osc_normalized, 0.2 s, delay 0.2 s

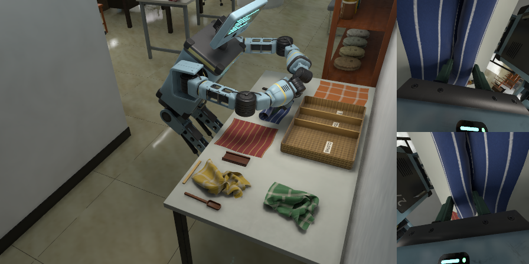R 453 -55 838, -61 1 -79, 79 0 -61, 45. L 454 87 835, -62 0 -78, -78 1 62, 46. Base. Camera 863 -1525 1825, -41 69 -60, 88 47 -7

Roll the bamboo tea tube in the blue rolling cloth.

[-0.011, 0.000, 0.027, 0.004, -0.057, -0.005, -0.21, -0.018, -0.001, 0.028, -0.004, -0.061, -0.001, -0.23, 0.000, 0.000, 0.000]
